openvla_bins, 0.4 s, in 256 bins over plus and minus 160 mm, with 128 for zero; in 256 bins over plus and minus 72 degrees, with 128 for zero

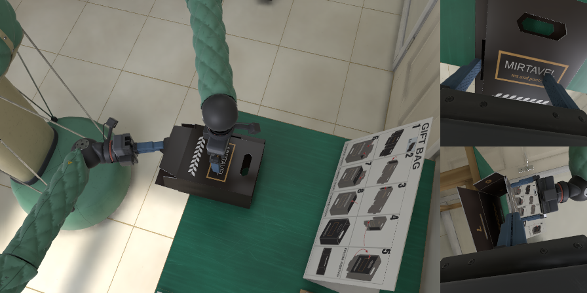R -171 -1 1203, 99 -10 0, -4 -40 -91, 1. L 6 9 1181, 3 42 91, -27 88 -40, 110. Base. Camera 1969, -4 -40 -91

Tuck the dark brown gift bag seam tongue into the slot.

127 131 126 128 128 128 0 127 131 127 128 128 128 255 128 128 128
